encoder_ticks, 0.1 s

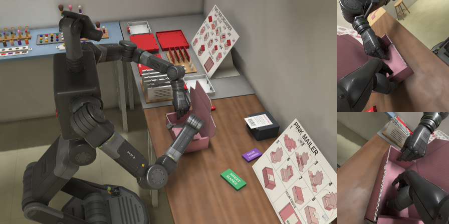R joints 41 25 -47 92 66 -73 -35, 451 -42 818, 0 0 -100, 19 98 0, 27, tips 15 18 124, 15 77 125, 6 43 73, -9 40 65, -21 39 59. L joints 63 40 -74 93 90 -62 -43, 447 102 842, 0 5 -100, -5 100 5, 0, tips 16 -37 123, 17 -56 123, 7 -45 63, -10 -43 56, -22 -42 51. Torso joints 303. Base. Camera 46 -1278 2088, 19 74 -65, 97 -24 1
2518,2328,1517,3098,2797,1223,1645,27,15,18,124,15,77,125,6,43,73,-9,40,65,-21,39,59,2764,2503,1207,3111,3077,1347,1561,0,16,-37,123,17,-56,123,7,-45,63,-10,-43,56,-22,-42,51,303,0,0,2048

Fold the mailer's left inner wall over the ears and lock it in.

2524,2329,1520,3110,2796,1214,1662,28,15,18,124,15,77,125,6,43,74,-9,40,65,-21,39,59,2764,2503,1207,3112,3075,1346,1564,0,15,-48,119,18,-46,119,7,-45,63,-10,-44,56,-22,-42,51,303,0,0,2048
